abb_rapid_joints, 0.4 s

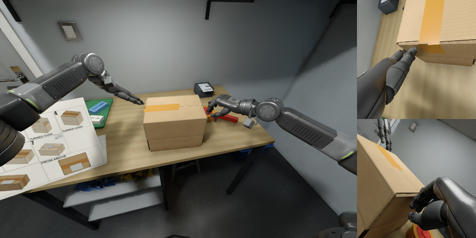R joints 36 74 -32 111 90 -28 -13, 519 -290 180, 43 30 -85, 70 48 53, 5, tips 15 37 125, 21 57 125, 4 57 126, -12 58 122, -28 59 110. L joints 97 16 -86 49 99 -76 -26, 626 94 181, -13 21 -97, -52 82 25, 28, tips 56 -104 74, 27 -143 96, 5 -150 106, -18 -145 97, -40 -123 85. Torso joints 279. Base. Head -15 38. Camera 102 -25 557, 72 -20 -66, -25 -97 1
T_ROB_R: MoveAbsJ [35.6,74.0,-31.9,110.6,89.9,-28.2,-12.8], vmax, fine, tool0;
T_ROB_R: g_MoveTo 4.6;
T_ROB_R: Set_thumb [14.8,37.1,124.9];
T_ROB_R: Set_index [20.9,56.6,125.3];
T_ROB_R: Set_middle [4.2,56.8,125.5];
T_ROB_R: Set_ring [-12.3,57.9,121.9];
T_ROB_R: Set_little [-28.0,59.2,109.6];
T_ROB_L: MoveAbsJ [97.1,16.3,-86.0,48.9,99.2,-75.7,-25.5], vmax, fine, tool0;
T_ROB_L: g_MoveTo 27.7;
T_ROB_L: Set_thumb [55.7,-103.9,74.4];
T_ROB_L: Set_index [27.4,-143.4,96.4];
T_ROB_L: Set_middle [4.7,-149.9,106.5];
T_ROB_L: Set_ring [-18.0,-145.0,97.2];
T_ROB_L: Set_little [-39.8,-122.8,85.0];
Set_torso [279.4];
Set_base [0.0,0.0,0.0];
Set_head [-14.6,38.4];

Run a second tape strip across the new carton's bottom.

T_ROB_R: MoveAbsJ [40.8,76.3,-31.1,110.1,95.1,-32.8,-13.5], vmax, fine, tool0;
T_ROB_R: g_MoveTo 4.8;
T_ROB_R: Set_index [20.9,56.5,125.7];
T_ROB_R: Set_middle [4.3,57.0,125.6];
T_ROB_R: Set_ring [-12.4,58.7,122.0];
T_ROB_R: Set_little [-27.9,59.2,109.6];
T_ROB_L: MoveAbsJ [101.6,23.3,-86.6,61.0,101.0,-78.0,-19.3], vmax, fine, tool0;
T_ROB_L: g_MoveTo 27.9;
T_ROB_L: Set_thumb [55.7,-104.3,74.5];
T_ROB_L: Set_index [26.7,-144.0,96.5];
T_ROB_L: Set_middle [4.7,-153.2,102.2];
T_ROB_L: Set_ring [-17.9,-145.2,97.0];
T_ROB_L: Set_little [-39.4,-122.5,85.3];
Set_head [-14.6,38.5];
